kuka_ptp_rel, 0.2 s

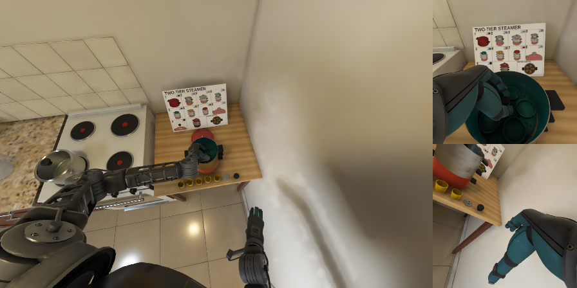R joints -44 15 -27 130 -38 -47 28, 267 -132 978, 16 -15 -98, 97 20 13, 96, tips 15 -12 123, 21 106 124, 4 106 125, -13 107 122. L joints 12 46 -54 107 -12 -68 129, 492 237 976, 41 -27 -87, -59 -81 -3, 20, tips 16 -29 124, 21 -64 125, 4 -64 125, -12 -59 122. Torso joints 675. Base. Head 25 63. Camera 217 27 1739, 41 19 -89, 43 -90 0

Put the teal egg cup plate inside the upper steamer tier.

L: PTP_REL {A1 -0.33, A2 2.80, A3 0.51, A4 4.85, A5 2.06, A6 -3.11, A7 -2.89}
L: GRIP(33.8)
L: SET_index({index_x 0.1, index_y -0.4, index_z -0.1})
L: SET_middle({middle_x 0.1, middle_y 0.5, middle_z -0.1})
L: SET_ring({ring_x 0.0, ring_y -4.0, ring_z 0.0})
